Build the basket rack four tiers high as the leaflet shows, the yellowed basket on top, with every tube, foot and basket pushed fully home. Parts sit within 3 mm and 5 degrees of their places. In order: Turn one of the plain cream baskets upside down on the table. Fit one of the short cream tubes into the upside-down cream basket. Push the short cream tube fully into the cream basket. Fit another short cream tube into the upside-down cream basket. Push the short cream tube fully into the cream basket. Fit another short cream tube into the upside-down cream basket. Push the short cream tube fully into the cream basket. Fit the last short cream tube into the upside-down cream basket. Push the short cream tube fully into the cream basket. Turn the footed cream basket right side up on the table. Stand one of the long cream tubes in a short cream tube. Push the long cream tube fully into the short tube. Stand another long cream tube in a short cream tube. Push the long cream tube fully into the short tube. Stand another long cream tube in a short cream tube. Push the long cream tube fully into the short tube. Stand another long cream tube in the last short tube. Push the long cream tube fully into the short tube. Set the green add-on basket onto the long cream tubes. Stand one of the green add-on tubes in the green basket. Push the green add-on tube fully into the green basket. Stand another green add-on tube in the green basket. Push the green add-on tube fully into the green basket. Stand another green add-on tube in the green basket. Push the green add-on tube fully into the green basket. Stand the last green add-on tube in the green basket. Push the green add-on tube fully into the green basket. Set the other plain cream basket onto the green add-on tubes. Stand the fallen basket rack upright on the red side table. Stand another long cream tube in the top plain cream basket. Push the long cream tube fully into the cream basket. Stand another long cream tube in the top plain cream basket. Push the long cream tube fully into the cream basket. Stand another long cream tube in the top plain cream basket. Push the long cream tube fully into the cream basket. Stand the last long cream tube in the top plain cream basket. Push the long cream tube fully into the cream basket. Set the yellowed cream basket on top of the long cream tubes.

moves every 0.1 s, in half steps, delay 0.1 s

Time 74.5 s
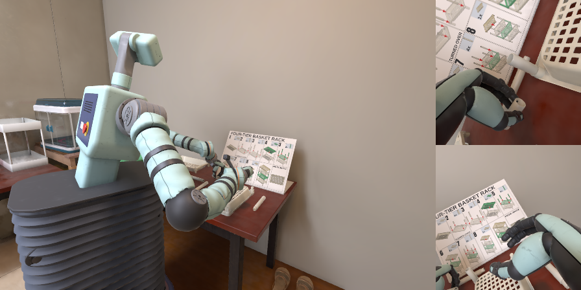C513 R523579465474530592596499528036t513515604i520564605m505564606e479558353 L500611525485597517418498443012t513475604i521451605m506451605e422555542

L497524501e502506490
L497514501e503506493
L496508498500500500500e502504494
hold
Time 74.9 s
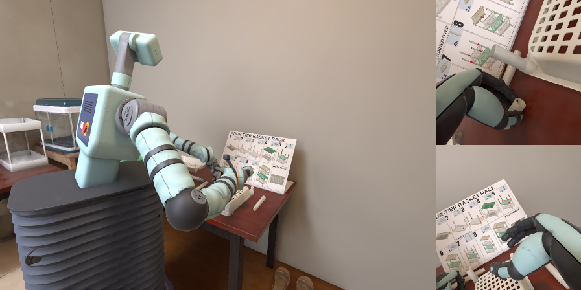C513 R522578465474530592596499528036t513515604i520564605m505564606e479558353 L500618526485597518418498442012t513475604i521451605m506451605e423556540

hold
hold
R501492518493498497500t500495500i500505500m500505500 Lt501492498i499504499m500503499
R505486539483496493500t500491500i500509500m500510500e532512533 Lt500501500i500501500m500501500
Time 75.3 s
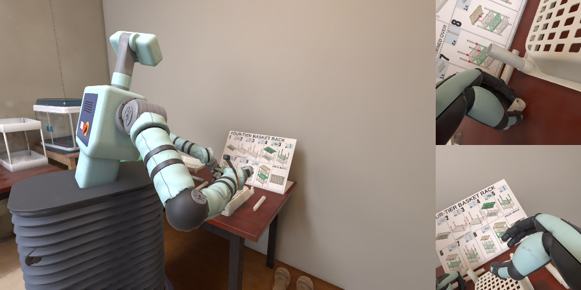C513 R523578465474530592596499528036t513515604i520564605m505564606e479558353 L500618526485597518418498442012t513475604i521451605m506451605e423556539

R505482561477496488500e546518551 Li500499500m500499500
R506478574471496486500e558518569 Lt500501500i500498500m500498500
R505480578467494484500e562512580 Lt500501500i500497500m500497500
R502484574466494484500 L497494501t500502500i500497500m500497500
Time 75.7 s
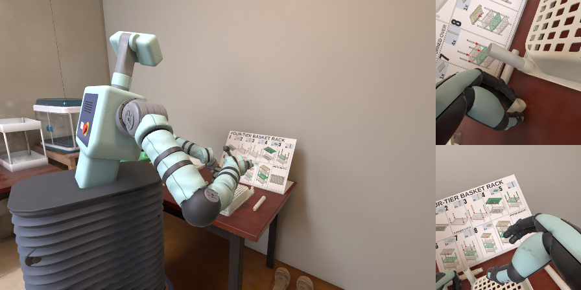C513 R524576477474547584595496531053t513507604i520572605m505573606e488562364 L500618526485597518418498442015t513477605i521449605m506449605e423557540

R497488570466494484500t500499500 L495480502499500497500t500508500i500491500m500490500
R493490569466494484500 L488464504497498497500t500507500i500490500m500490500
R490494567466494484500 L471454512494496493500t500504500i499492500
R486500566467496484500 L453454524490494487500
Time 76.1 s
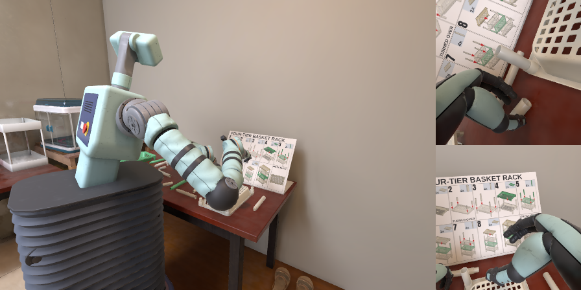C513 R524575493477570568593494537055t513506604i520573605m505573606e500562382 L499615526486598517419499442029t513483605i521441605m506440605e421556542

R480504563467496484500 L434464533484492481500
R477506560466494484500 L421476539481490479500e406500570
R474512557466494484500 L415482543479490478500m499500500e397496566
R473516554467494484500 L415484543478490476500e388492557
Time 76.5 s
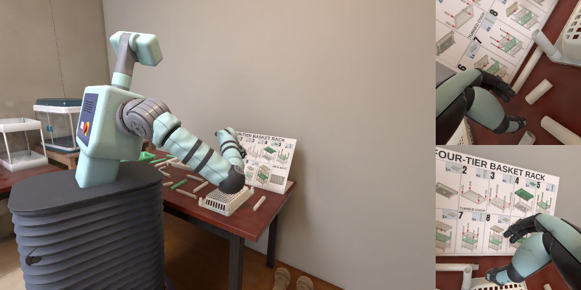C513 R521577507484587547590493543055t513505604i520573605m505573606e507561403 L486607532499600506422503437034t513484605i520437605m506437605e405556556

R468520552467494486500 L413486542479488476500
R464522550467494486500 L413484542479488478500
R461528547467494484500 L413486542478490476500
R458530543467494484500 L413486542478490476500
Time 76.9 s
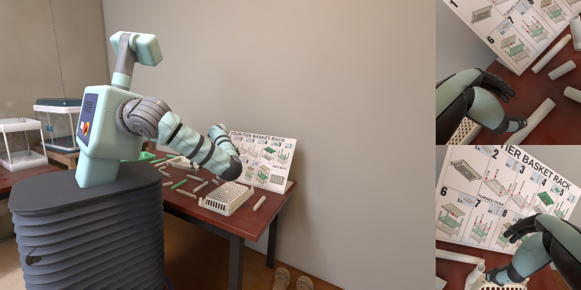C513 R514583518493597523587495549055t513505604i520573605m505573606e506559423 L468604541517598491429506430034t513484605i520437605m505437605e379554566

R455534540467496484500 L416486541479490476500e386452514
R454540537469496485500e465494579 L424488538481490479500e400448506
R452546532469494485500e459494572 L444490526485492485500
R454550527471494486500e454498565 L463492515491496490500
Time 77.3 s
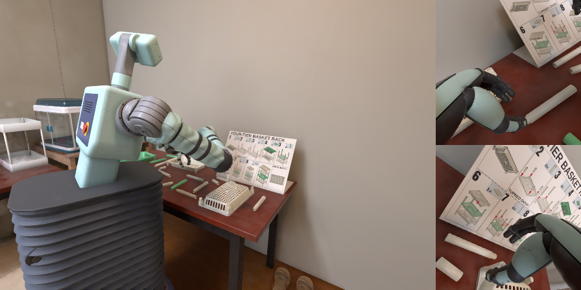C513 R505592527505600498585497553055t513505604i520573605m505573606e499559442 L451601550536591478435507424034t513484605i520437605m505437605e353544569

R462554519479496489500e457502552 L482496506
R469554513486496492500 L494498500
R480540507493498497500
R491524501496500498500
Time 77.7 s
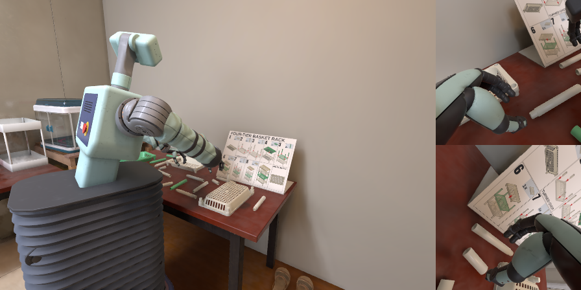C513 R497604531514597481583499556055t513505604i520573605m505573606e490559453 L446601552540588475437507423034t513484605i520437605m505437605e347541568

R496510498
R499500497
hold
hold
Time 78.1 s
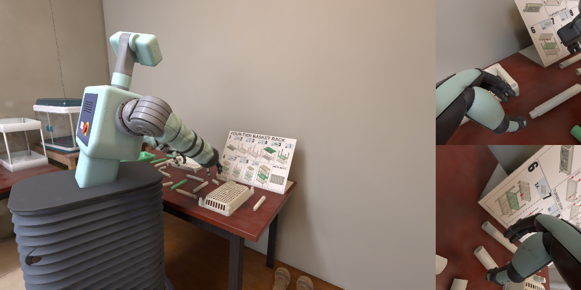C513 R496608532515597479583500557055t513505604i520573605m505573606e488560454 L446601552540588475437507422034t513484605i520437605m505437605e347541568

hold
hold
R500496496
L502496496
R502498496
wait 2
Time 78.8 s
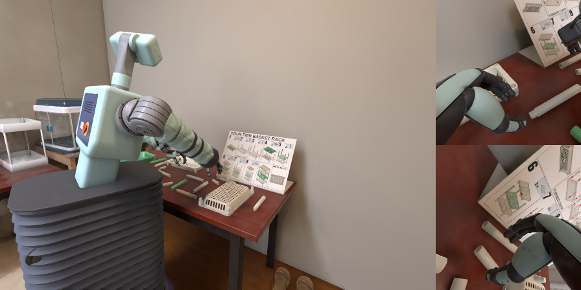C513 R496608531515597479582500557055t513505604i520573605m505573606e488560454 L446601552540588475437507422034t513484605i520437605m505437605e347541568

R499496497
R499502497t500506500i500495500m500495500
R499514497
R497524497m500495500
R497528497500502500500t500505500i500495500m500495500
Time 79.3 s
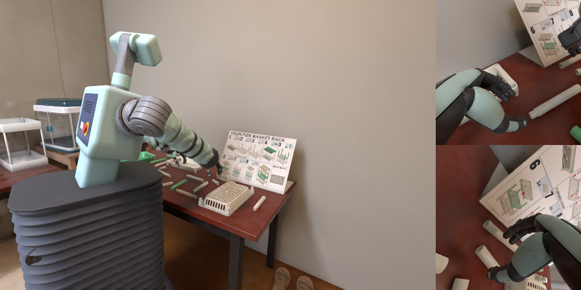C513 R496610531515597479583500556048t513509604i520569605m505570606e488560454 L446601552540588475437507422034t513484605i520437605m505437605e347541568

R499528497t500504500i500495500m500495500
R499524497t500504500i500495500m500494500
R499518497t500504500i500494500m500494500
R499510497t500504500i500494500m500494500
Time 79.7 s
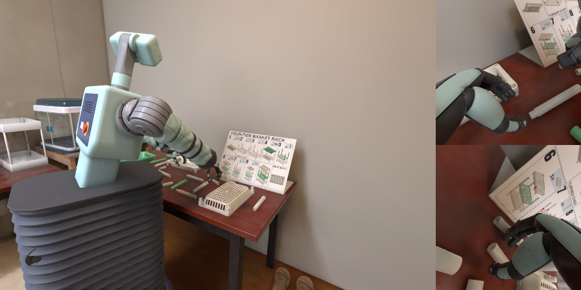C513 R496617531514597478583500556037t513514604i520564606m505564606e485562454 L446601552540588475437507422034t513484605i520437605m505437605e347541568

R501502498t500504500i500494500m500494500
R501498498t500504500i500494500m500494500
R499498497t500504500i500494500m500494500
Rt500504500i500494500m500494500
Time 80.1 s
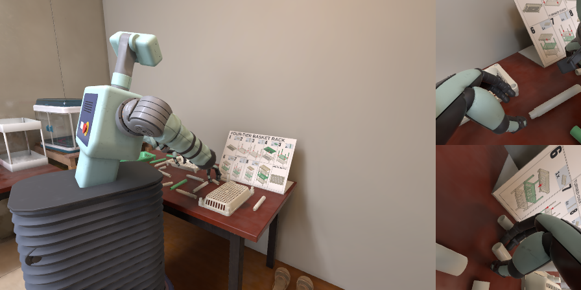C513 R496619531514597479583500556024t513519604i520556606m505555606e485562455 L446601552540588475437507422034t513484605i520437605m505437605e347541568

Rt500504500i500494500m500494500
Rt500505500i500493500m500494500
Rt500505500i500493499m500494499
Rt500501500i499497499m500498499
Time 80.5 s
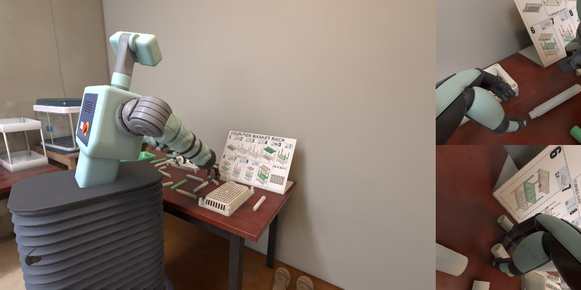C513 R496618531515597479583500556015t513522605i521551606m505550606e485562455 L446601552540588475437507422034t513484605i520437605m505437605e347541568

R499496497t500507498i499496498m500497498
R499488497t501514496i498495498m500495497
R499474497t501515495i499494498
R500462496t501512497i499495499e513488501
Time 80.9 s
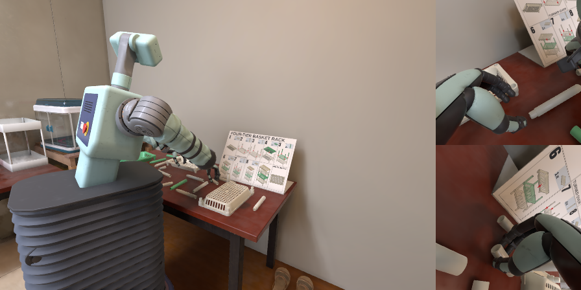C513 R495618531514597479583500556013t513523605i520549605m505548605e485562455 L446601552540588475437506422034t513484605i520437605m505437605e347541568

R500456496i499495498
R501456498i499494498
R500466500
R499482497
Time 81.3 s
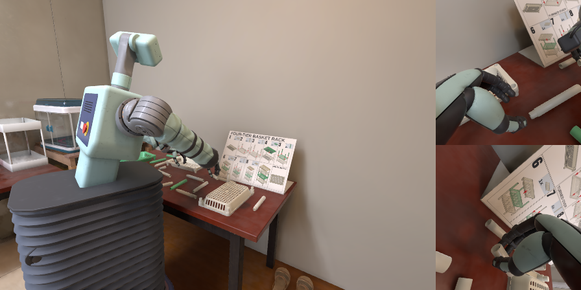C513 R496609531514597479583500556013t513523605i520549606m505548605e488560454 L446601552540588475437507422034t513484605i520437605m505437605e347541568

hold
hold
R498492499501500507500
R497486501505502515500
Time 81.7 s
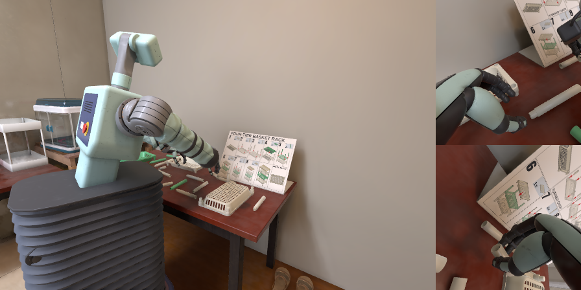C513 R495608531514597479583500556013t513523605i521549606m505548605e488560454 L446601552540588475437507422034t513484605i520437605m505437605e347541568

R497478503507504525500
R494474504511504531500
R496472505512506533500
R498472504512506533500
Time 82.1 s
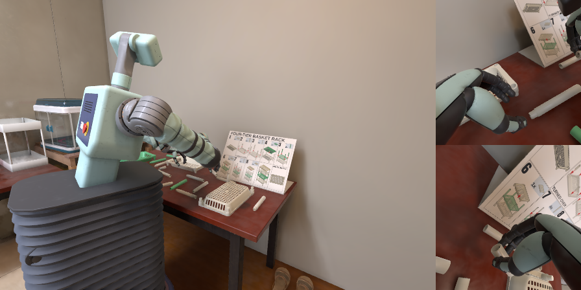C513 R494604533497599484583512554013t513523605i521549606m505548605e490560452 L446601552540588475437507423034t513484605i520437605m505437605e347541568

R504472502515506532500
R508474501517506531500
R510474502517506531500e519496480
R514472502518508529500
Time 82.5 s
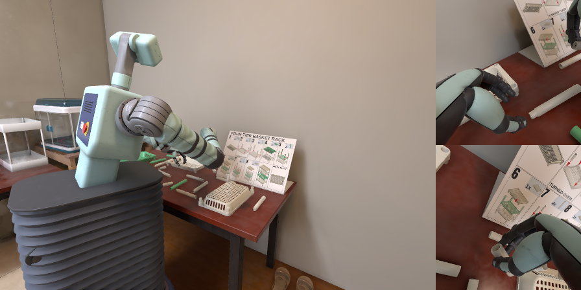C513 R494599534472596495581526552013t513523605i521549606m505548605e493560449 L446601552540588475437507423034t513484605i520437605m505437605e347541568

R520472498521508528500
R524474495522508526500
R529476493522510526500t501512497
R534476492524512525500m500496498
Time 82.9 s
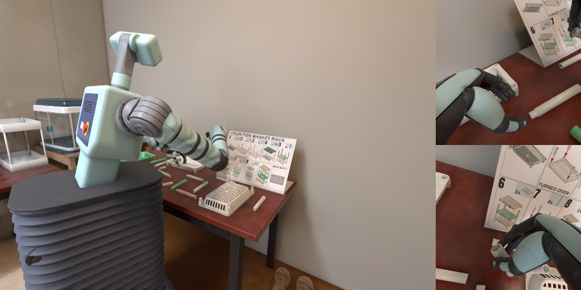C513 R498592535450586513577537553013t513523605i521549606m505548605e498561442 L446601552540588475437507422034t513484605i520437605m505437605e347541568

R538480486525514523500
R543482481526514521500t501511497
R548486479527516520500t501513496m499494498
R554488475525516517500t501512497m499495498
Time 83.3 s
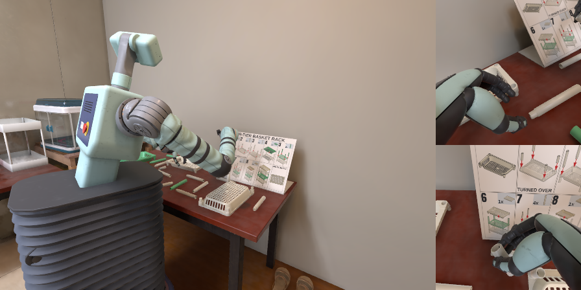C513 R506588533439573531575540552013t513523605i521549606m506549605e499563435 L446601552540588475437507423034t513484605i520437605m505437605e347541568

R556492469526518515500
R559496462526520515500t501511497
R561500456525522513500t501513497
R564504451524524510500t501514496i498493498m500494498
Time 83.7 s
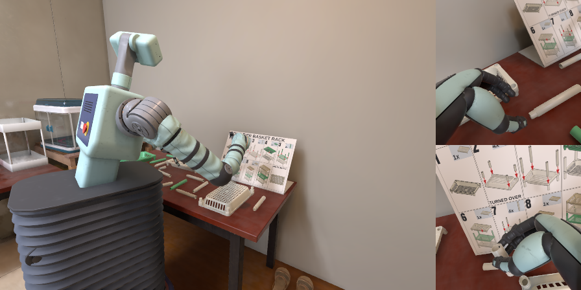C513 R520586527437555555578540549013t513523604i521549606m505549605e498569422 L446601552540588475437507423034t513484605i520437605m505437605e347541568

R564508444524524510500t501516495i498492497m500493497
R565512438525526508500
R564518434522526505500
R561522432520526504500t502515495
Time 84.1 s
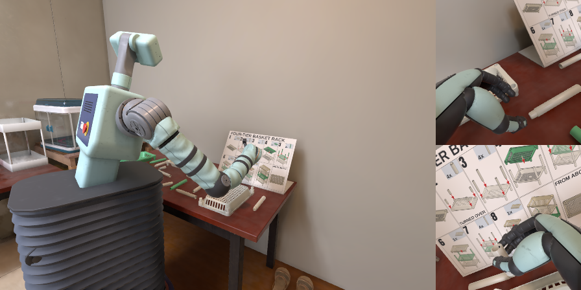C513 R535589515447539575584537540012t513524604i520549606m506548606e495574411 L446601552540588475437507423034t513484605i520437605m505437605e347541568

R555524434518524503500
R547530439514522502500
R534534455510518502500
R521536470508512501500 L498498499
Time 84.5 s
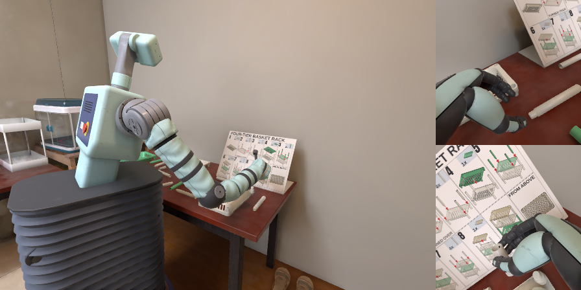C513 R547594503458529586588535531012t513524604i520549606m506548606e491577405 L446600552540588475437507423034t513484605i520437605m505437605e347541568

R511528483504506500500t501513497i499494498m499494498
R504516491t501511497i499495498m499495498
R500506496500502500500
hold
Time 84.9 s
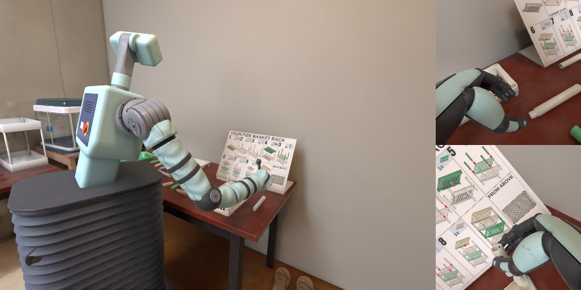C513 R550600498463525589590534527012t513524604i520549606m505548606e489579405 L446601552540588475437507422034t513484605i520437605m505437605e347541568

hold
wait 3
R497496501
hold
hold
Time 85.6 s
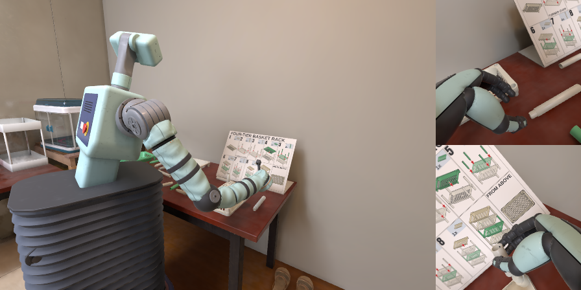C513 R550601499464525590590534527012t513524604i520549605m505548606e488579405 L446601552540588475437507422034t513484605i520437605m505437605e347541568

hold
R500502500496496494500
R502508501493492491500
R502508501494496493500
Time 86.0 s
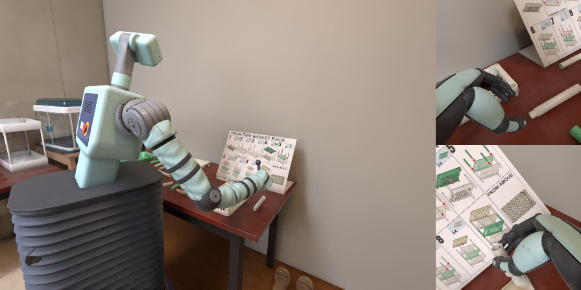C513 R550602499463528588590532528012t513524604i520549605m505548606e489579405 L446601552540588475437507422034t513484605i520437605m505437605e347541568

R498506499
R494504498
R494500498
R493498497
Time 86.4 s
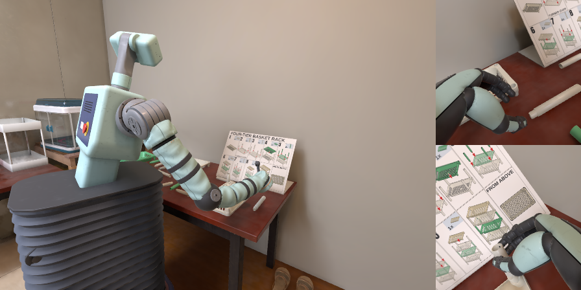C513 R550604499463530588591531528012t513524604i520549605m505548606e489579406 L446601552540588475437507422034t513484605i520437605m505437605e347541568

R491498496501498498500
R489496495503498486500
R487494495509500473500
R484494496510500470500t500512497
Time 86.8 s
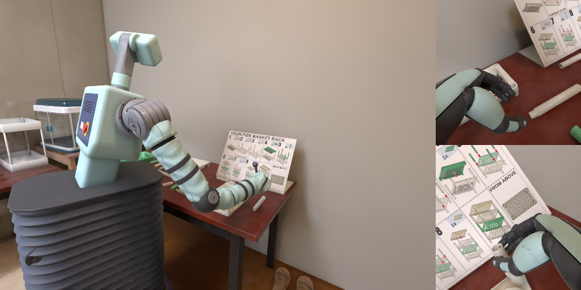C513 R548604498464531588593524529012t513524604i520549605m505548606e487580404 L446601552540588475437507422034t513484605i520437605m505437605e347541568

R484496496510500470500t500513496i499494498m500494497
R487498495510500470500t500515496i499493498
R489500495509500473500t501513496i499494498
R494502498505500483500t501515496i498493498
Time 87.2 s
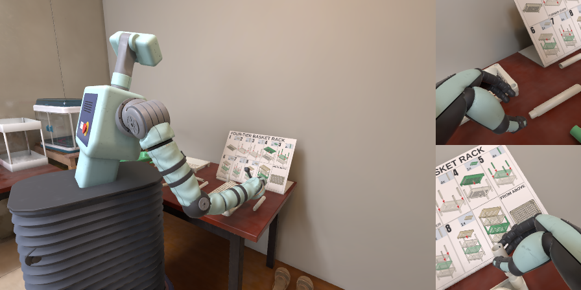C513 R546604497472532590595500530012t513524604i521549606m505548606e480584404 L446601552540588475437507422034t513484605i520437605m505437605e347541568

R498502499m500493497
R498500499501500498500t500513496i499494498m500494497
Rt500510497m500495498
Ri499495498
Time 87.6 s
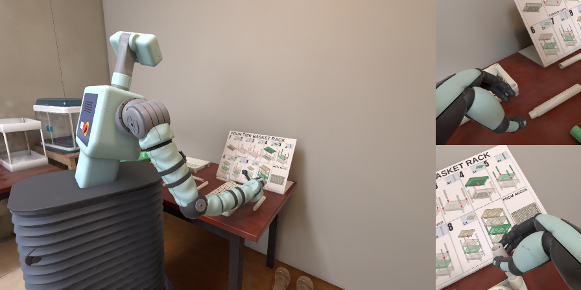C513 R545605497473533591595494530012t513524604i520549606m506548606e477585405 L446601552540588475437507422034t513484605i520437605m505437605e347541568

hold
Rt500509498i499497499m499496498
Rt500503500i500499500m500499500
Rt500499500i501500500m500501500
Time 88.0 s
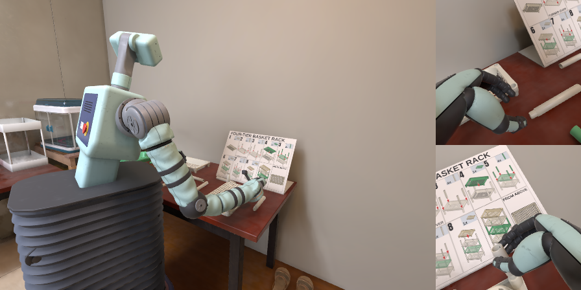C513 R545605497473533591595494530013t513523604i520549606m505549606e477585405 L446601552540588475437507422034t513484605i520437605m505437605e347541568

Rt500499500i500501500
Rt500498500i500502500m500502500
Rt500498500i500503500m500503500
Rt500495500i500507500m500507500
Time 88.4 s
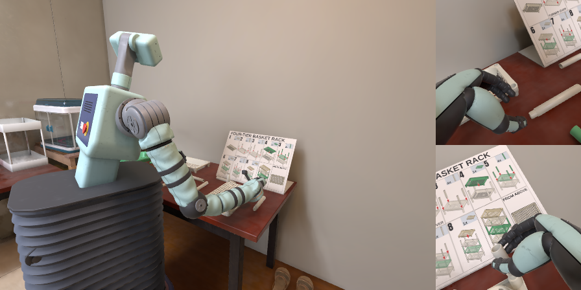C513 R545605497473533591595494530017t513521605i521551606m506551606e477585405 L446601552540588475437507422034t513484605i520437605m505437605e347541568

Rt500491500i500513500m500513500
Rt500494500i499511500
Rt500498500
Rm500502499
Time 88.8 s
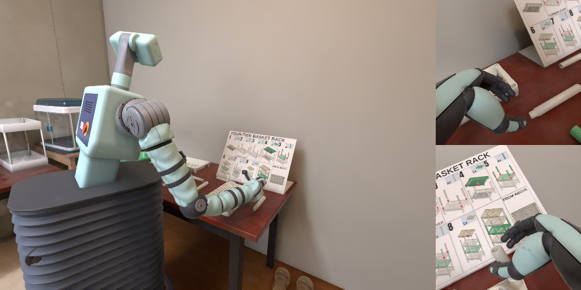C513 R545605497473533591595494530036t513514605i520563606m506563606e477585405 L446601552540588475437507422034t513484605i520437605m505437605e347541568

hold
hold
Ri500499500
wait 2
R500494494
R507490466
R515486443
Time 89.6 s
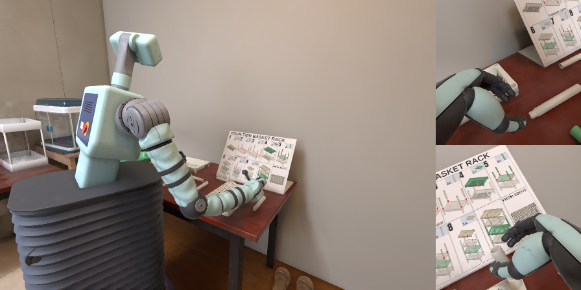C513 R546604496473533591595494530036t513515605i520563606m506563605e477585405 L446601552540588475437507422034t513484605i520437605m505437605e347541568

R511488457
R502494484
hold
hold
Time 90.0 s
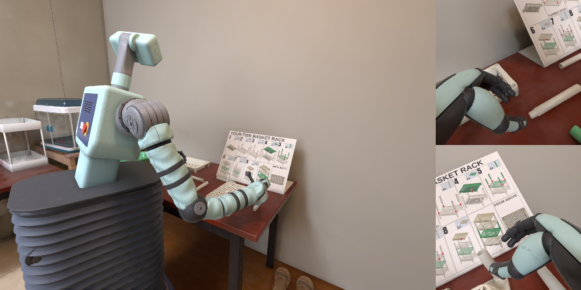C513 R548603489473532591595494530036t513515605i520563606m506564605e478585399 L446601552540588475437507422034t513484605i520437605m505437605e347541568

Ri500501500
Rt513506500i501508500m500504501
Rt534522494i502527496m500518503
Rt543540481i502545485m499540498
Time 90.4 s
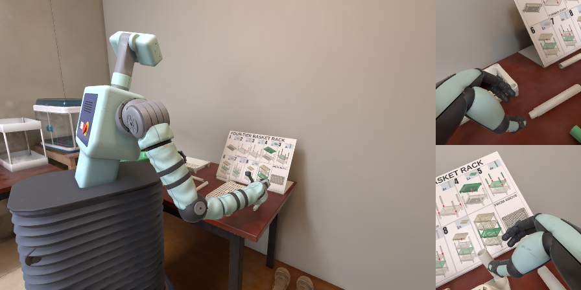C513 R548603489473532591595494530037t520518605i520568606m506566606e478585400 L446601552540588475437507423034t513484605i520437605m505437605e347541568

Rt531553468i501543480m498550487
Rt501554462i501529480m498540483
Rt489536474i500513488m499521487
Rt488517488i500506494m500509493
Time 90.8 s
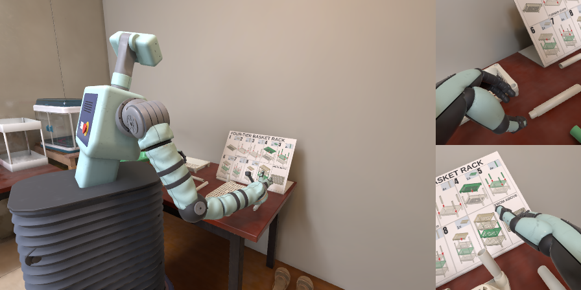C513 R548603489473532591595494530029t557577570i522616586m504619595e478585400 L446601552540588475437507422034t513484605i520437605m505437605e347541568

Rt494505496m500507493
R498496499501500498500t496502499m500506494
R499498502496498494500
R500498506492496488500
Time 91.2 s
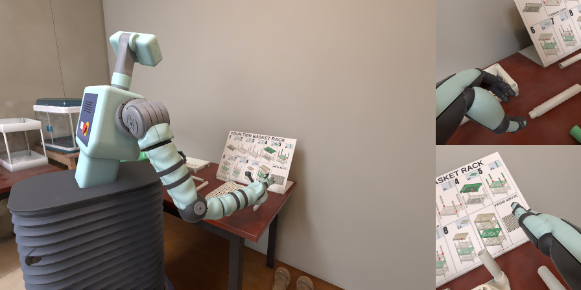C513 R548603489474533591595493530025t547587562i522620582m504628586e478585400 L446601552540588475437507422034t513484605i520437605m505437605e347541568

R498498510487494479500
R497500514481494473500
R498500514479494472500e508496512
R498500514479492472500
